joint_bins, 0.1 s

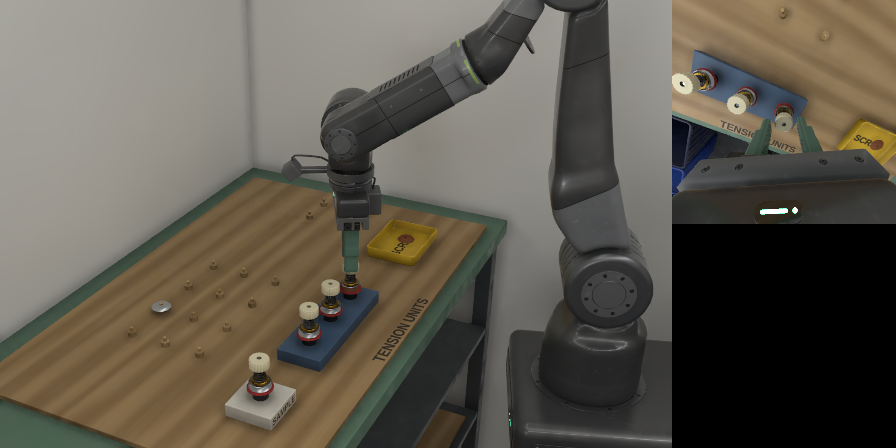R joints 1 19 104 0 57 168, 427 -70 101, 0 0 -100, 20 -98 0, 37. Torso joints 412. Camera 285 1140 780, 12 -88 -46, -99 -14 0

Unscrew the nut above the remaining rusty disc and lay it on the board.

128 129 129 128 125 128 85 128
